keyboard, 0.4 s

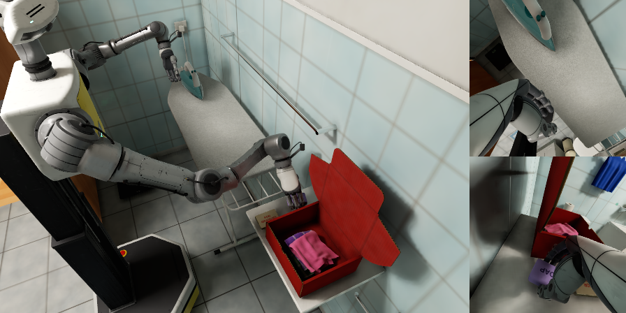R 195 943 719, 26 96 3, 7 1 -100, 45, tips 14 23 134, 25 83 136, 7 84 135, -11 84 131. L -327 738 1343, 36 38 -86, 15 -93 -34, 22, tips 15 -31 134, 25 -69 136, 7 -70 135, -11 -70 131. Base. Camera 999, -4 70 71, 100 6 0

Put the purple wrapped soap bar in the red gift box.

R> a30 r59 s18 q7 x15
